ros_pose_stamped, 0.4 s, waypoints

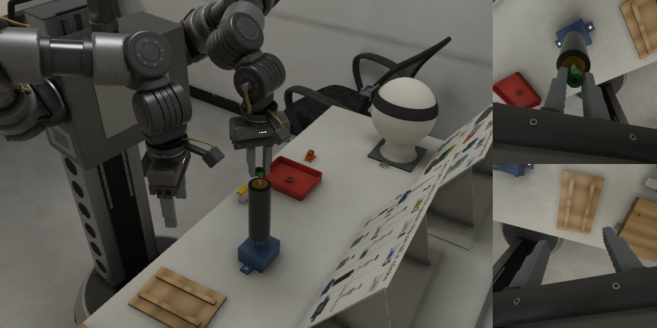R 495 -197 282, 0 0 -100, 57 -82 0, 68. L 530 0 270, 0 0 -100, -57 -82 0, 19. Base. Camera 1014 -582 856, -53 60 -60, 75 66 -1
right_pose: {position: {x: 0.4953, y: -0.1971, z: 0.2819}, orientation: {x: 0.954, y: 0.299, z: 0.001, w: 0.001}}
right_gripper: {position: 0.0683}
left_pose: {position: {x: 0.5297, y: 0.0003, z: 0.2699}, orientation: {x: 0.954, y: -0.300, z: 0.000, w: 0.000}}
left_gripper: {position: 0.0195}
base: {forward: 0.0000, left: 0.0000, turn_left: 0.000}

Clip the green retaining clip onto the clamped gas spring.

right_pose: {position: {x: 0.4957, y: -0.1967, z: 0.2817}, orientation: {x: 0.954, y: 0.299, z: 0.000, w: 0.002}}
left_pose: {position: {x: 0.5305, y: 0.0010, z: 0.2537}, orientation: {x: 0.954, y: -0.300, z: 0.001, w: 0.000}}
left_gripper: {position: 0.0000}
